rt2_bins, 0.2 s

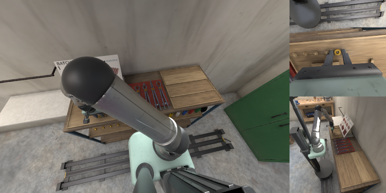R 305 406 30, 0 0 -100, 0 100 0, 26. Base. Camera 0 137 684, 52 -10 -85, -19 -98 0

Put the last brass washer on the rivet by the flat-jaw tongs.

0 128 128 128 128 128 128 255 128 128 128
